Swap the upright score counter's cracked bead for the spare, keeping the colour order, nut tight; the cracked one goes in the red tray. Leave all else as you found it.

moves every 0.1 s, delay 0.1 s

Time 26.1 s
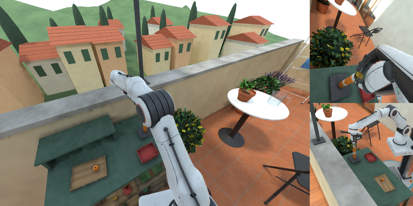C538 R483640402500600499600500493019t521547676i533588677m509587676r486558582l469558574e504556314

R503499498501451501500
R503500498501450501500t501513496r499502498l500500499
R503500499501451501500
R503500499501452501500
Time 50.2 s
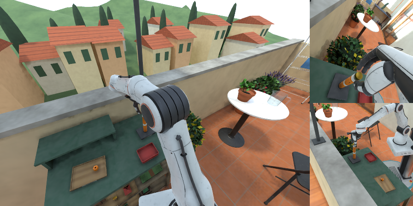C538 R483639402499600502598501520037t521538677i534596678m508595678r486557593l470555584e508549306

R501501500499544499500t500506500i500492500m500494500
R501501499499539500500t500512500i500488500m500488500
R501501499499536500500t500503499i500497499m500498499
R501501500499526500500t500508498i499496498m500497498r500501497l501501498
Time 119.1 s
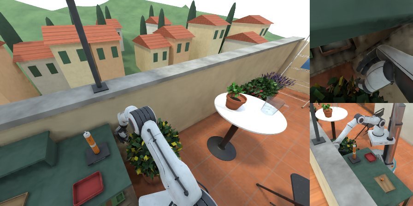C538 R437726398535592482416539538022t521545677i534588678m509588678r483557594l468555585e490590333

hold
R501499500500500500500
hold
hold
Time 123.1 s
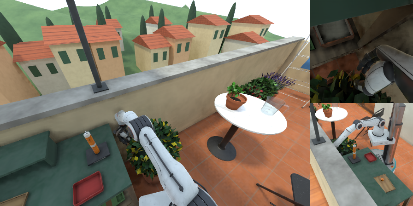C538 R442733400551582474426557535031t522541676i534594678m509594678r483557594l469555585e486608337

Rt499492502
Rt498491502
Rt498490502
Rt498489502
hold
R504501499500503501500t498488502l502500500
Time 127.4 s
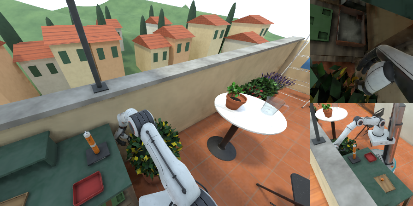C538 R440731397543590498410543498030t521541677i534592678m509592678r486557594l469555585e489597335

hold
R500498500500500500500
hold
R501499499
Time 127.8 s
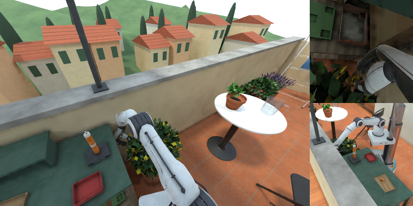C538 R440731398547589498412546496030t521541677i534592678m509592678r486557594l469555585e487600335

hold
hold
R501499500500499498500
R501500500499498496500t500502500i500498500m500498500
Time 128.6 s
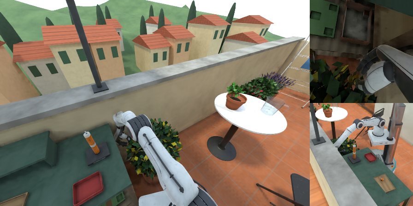C538 R441732397553585499416553492025t521543676i534590678m509590678r486557594l470555584e485604335

R502501499500498495500t500502500i500498500m500498500r500500501l500501500
R501501499499498495500t500501500m500499500r499500500
R501500499500498496500t500504499i500498499m500497499r500500498l500500499
R502501499500498497500t501508498i499496499m500496498r500500496l501501496
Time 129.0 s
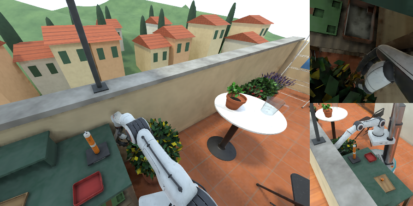C538 R441733397559581500420559489020t521546676i534587678m509588678r486557593l470556584e483609335

Rr500500496
Rt500505499i500497500m500496499r500500496l501501496
Rm500495499r500500496l501501497
Rt499493502i501503501m500501501r500500503l501498504
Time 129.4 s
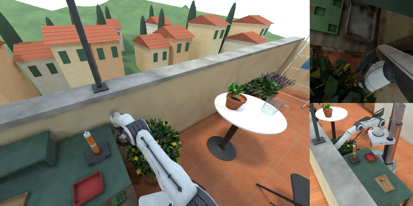C538 R441733397561579501421560488013t522552675i533585677m509587677r486557588l470557579e483611335

Rt499491502r500501505l500498506
Rt499491502i501504501r500501505l500499506
Rt500497501r500500503
Rt500501500i501504501
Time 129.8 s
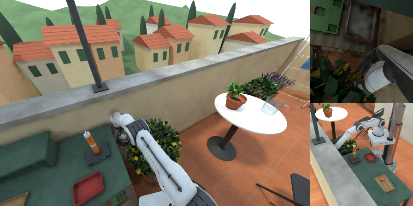C538 R441733397561579501421560488022t521544677i533586677m509588678r486558593l470556584e483611335

R503500500
Rt500504500
Rt500506500i500502501
R503501500
Rt500505500
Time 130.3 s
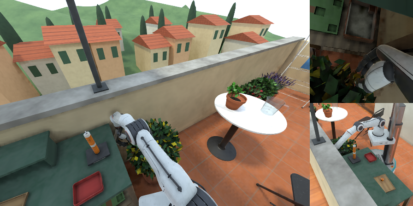C538 R441733398561580500421560488019t521548677i534587677m509589678r486557594l470556585e483611335

Rt500505500
Rt500505500
Rt500503499i500499500m500497499r500500499l500500499
Rt501507497i500496499m500495498r500501496l500500497
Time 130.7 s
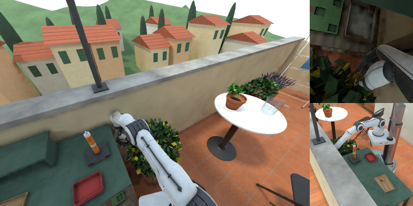C538 R441733398561580500421560488014t521552677i533587678m509589678r486557594l470556585e483611335

Rt501511495i499494498m500493497r500500496l501500496
Rt501510496r500500496l501501496
Rt500508498m499493498r500500496l501501496
Rt500505499m499492497r500500496
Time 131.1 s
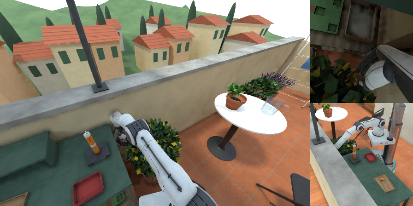C538 R442733398561579500421560488008t522557675i533584677m509588678r486557589l470556581e483611335

Rr500501496l501501497
Rr499501496l500501497
Rr499501496l500501497
Rr499501496l500501497
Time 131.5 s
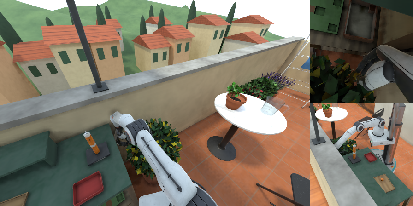C538 R442733398561579500421561488008t522557675i533584677m509588678r486558584l470558577e483611335

hold
Rt500504499i500498500m500494498l500500499
R502500499t500501500i500499500m500498500r500500501l500500501
Rt500499500i500501500m500501500
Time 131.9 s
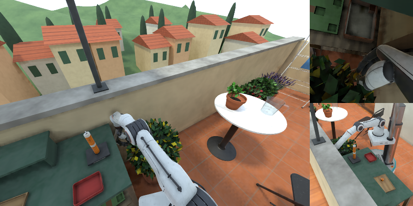C538 R442733398561579501421561488008t522557675i533584677m509588678r486559581l469559574e483611335

Rt500499500i500501500m500501500
Rt500498500i500502500m500502500
R501500499m500501500
hold
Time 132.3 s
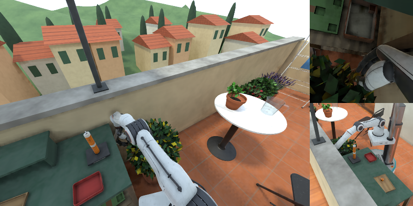C538 R442733398561579501421561488012t521554676i533586677m509590679r486558582l469559575e483611335

Ri500501500
Rm500498500
R500499499t501501499i500502500m500497499
R500498499
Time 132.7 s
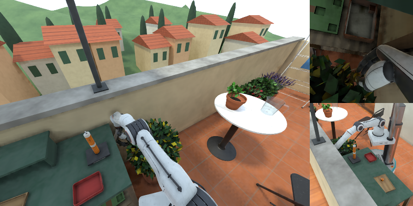C538 R442733398561579500421560488013t521553676i533586677m509590679r486558582l469559575e483611335

R499497499t501502499
hold
hold
R500497500
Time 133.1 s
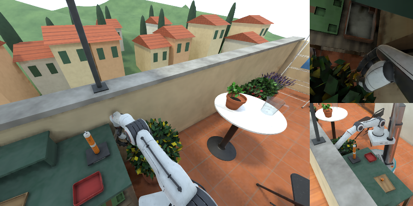C538 R441732397561579500421560488013t522554675i533588677m509589678r486558582l469559575e483611335

Rm500498500
Rt500500501
Ri501499500
Rm499497499
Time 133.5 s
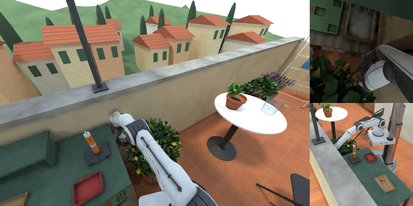C538 R441732398561579500421560488013t522554675i533588677m509589679r486558582l469559575e483611335

Ri500498500
Rt500498499i500500499m499498498
Rt500497499i500501499m500499498
Rm500500498
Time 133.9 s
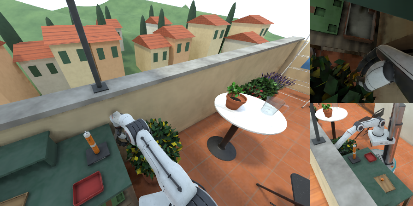C538 R441732398561579501421560488014t522553675i533588677m508589678r486558582l469559575e483611335

Rt500498500i499501500
hold
Rt500500501
hold
R500499500m501499500
hold
Ri500499501m501500501
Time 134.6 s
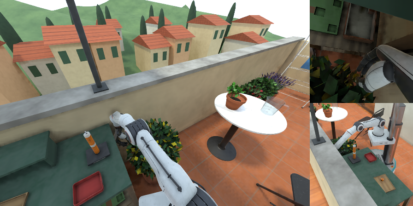C538 R441732398561580501421560488017t522551676i532589676m509590677r486558582l469559575e483611335

Ri500497501m500500501
Rt500501500i500496500
R499497499501501503500
R498496499501502506500
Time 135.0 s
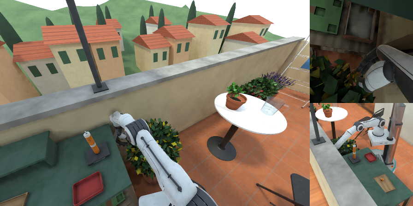C538 R441732398560580501421560488015t522552676i532586677m509590678r486558582l469559575e483611335

R498495500502502507500
R499497500503501507500t500501500i501498500m500499500
R500497499505500507500
R501496499505499506500t500498500i500499500m500499500r500499502l501499502
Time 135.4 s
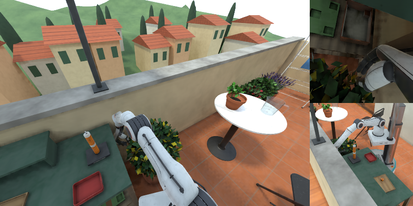C538 R439731398552586503415552492013t522553676i533585677m509589678r486558582l469559575e485604335

R501496499505498506500t500495501i500502501r500497504l500500503
R501497499506498506500t500494501i500503501r500499508l501498506
R501497498506498505500t500495501i501503501r500500507l501498505
R501497498506498504500t500499500i501499500m500496499r500501507l501498506
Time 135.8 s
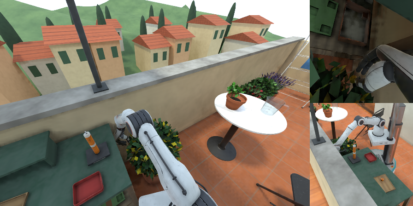C538 R439731398544589512411545494018t522548676i533586678m509589678r486556588l469557580e487595333

R501498498507498502500t500504499i500499500m500498499r500501503
R501499497507497501500t500508498i499497499m500497499r500501499l501500500
R501499497507496501500t500501500i499500500m500499500r500500501l500500501
R501499497508497501500t500503499i500498499m500498499r500500499l500500499
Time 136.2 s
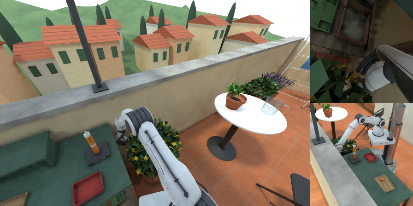C538 R439730398541589522410543495012t522552675i533585677m509586677r486558592l470556583e487588331

R501498498508497501500t501506498i500496499m500496499r500500496l500500496
R502498498507497501500t500496501i501502501m500501501r500500501l501500501
R502498498507497501500t500499501i500501501m500500501r500500502l501500501
R501499497506497501500t499493502i500502501m500502501
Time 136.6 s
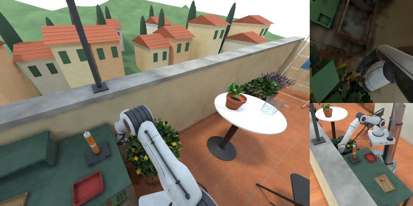C538 R439730398538586534409542496011t522552675i534584678m509584677r486557591l470556583e487584328

Rr500500501l500500501
hold
hold
hold
R502501500501501498500
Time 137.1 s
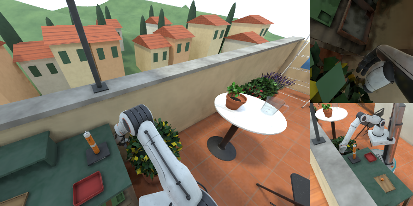C538 R439730398537585538409541495016t521548676i533585678m509585678r486557593l470556584e487582327

R502502500501502496500
R501502500501502495500
R501501501501501495500
R502502501501501495500
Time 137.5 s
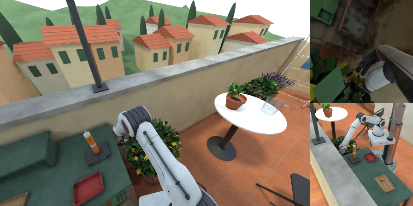C538 R439731398542583538411546498016t521548676i533585678m509585678r486557593l470556584e485584326

R502501501502501496500
R502500500
hold
hold
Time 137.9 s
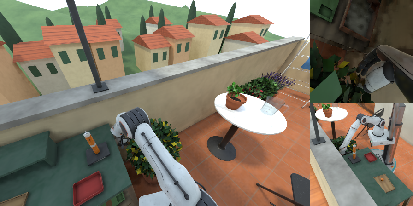C538 R440732399547580539414551500016t521548676i533585678m509585678r486557593l470556584e483586326

hold
R500500500
R501501500
hold
R502501499
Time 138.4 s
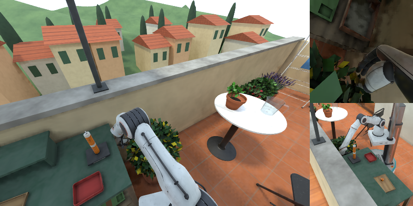C538 R440732399547579539414551500016t521548676i533585678m509585678r486557593l470556584e483586326

R502501499
R502501500
R502500500
R503501499
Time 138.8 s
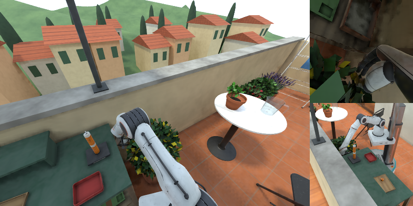C538 R441733399547579539414551500016t521548676i533585678m509585678r486557593l470556584e483586327

hold
R502500499
R502500499
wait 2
R502500499500502499500i501500500
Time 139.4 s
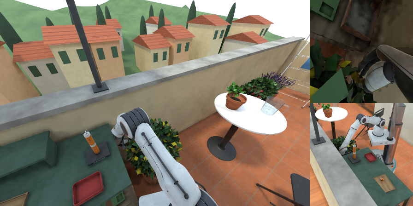C538 R442734399547579539414551500016t521548676i533585678m509585678r486557593l470556584e483587327

R502500499499503498500
hold
hold
R502500499
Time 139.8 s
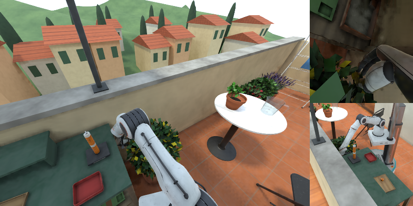C538 R442734399549579537415552502016t521548676i534585678m509585678r486557593l470556584e483587327

Rt500504500i500495500
hold
Rt500504500i500494500
R502500498500500500500t501502499i499497498m500498499
Rt501507498i499495498m500496499r500501497l500500497
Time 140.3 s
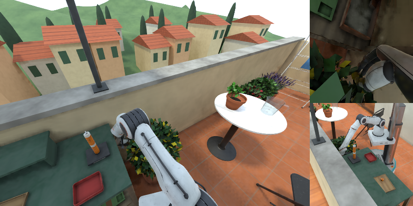C538 R442734399549579537415552502013t521550677i534583679m509585678r486557593l470556584e483587327

Rt502512496i498493497m500494498r500500496l501500496
Rt502513496r500500496l501501496
Ri499492497m500495498r500500496l501501496
Ri499491497r500500496
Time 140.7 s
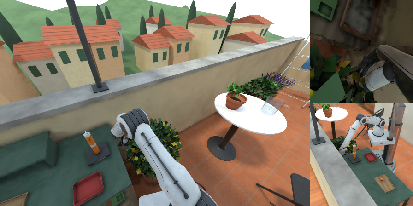C538 R442734399549579537414552502010t521552676i533583678m509583677r486557590l470556581e483587327

Rr500501496l501501497
Rr499501496l500501497
hold
R501498499499500501500r499501496l500501497
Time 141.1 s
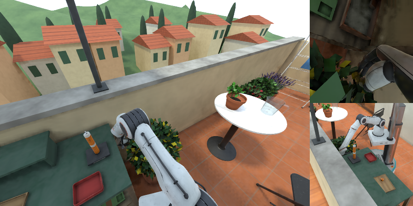C538 R442734399549579537415552502010t520552676i534583678m509583677r486558585l470557576e483587327

R501497499499501502500
R501496499499502502500t503511497r500501497l500501497
R501496499499501502500m499495498r500502498
R500495500499501503500
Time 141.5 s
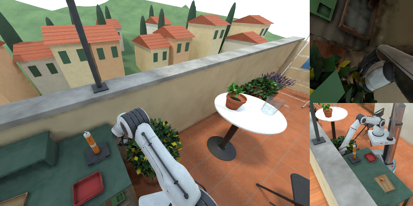C538 R442733399548580536414550503009t520553676i534583678m509583678r486559581l469559573e484587327

R500495500
R500495500500501502500
R501495500500502502500
R501495501499502503500
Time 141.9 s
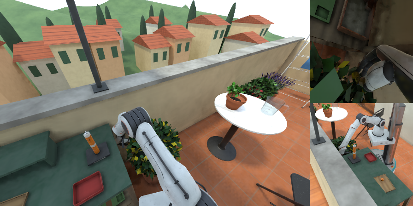C538 R442732399546582534412548503008t520553676i534583678m508582677r486560580l469559572e485586327

hold
R501498500
Rt503508497m500501500r500501499
Rt503506498i498492498m501502501
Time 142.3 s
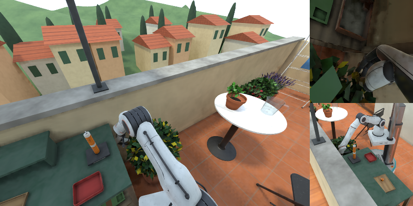C538 R441732399544583533411546504007t520553676i534583678m508580676r486560580l469559572e486585328

hold
R501497499499501501500
R500495499497503503500
R499494499495504504500
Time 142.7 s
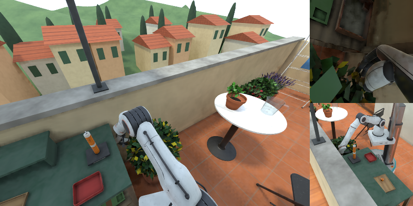C538 R441731399544584532411545505009t521552676i534583679m509581677r486561579l469559572e486585328

R499494500494505505500m499498499
R499493500494505506500t502506499i499493498
R499493499495505506500t502507498
R498492499496504505500t502509497i498492497
